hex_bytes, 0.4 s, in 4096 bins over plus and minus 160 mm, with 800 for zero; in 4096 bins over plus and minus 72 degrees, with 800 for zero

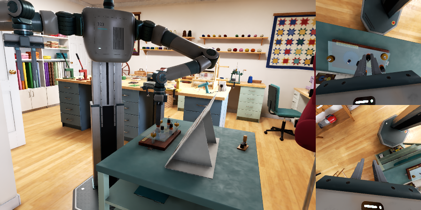R -525 105 811, 0 100 0, 84 0 55, 33. L 17 364 1071, 0 100 0, 6 0 100, 16. Base. Camera 442, 1 24 97, 100 -4 0

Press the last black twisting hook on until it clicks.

8068027FD800800800BEE7FB800872800800800FFF800800800
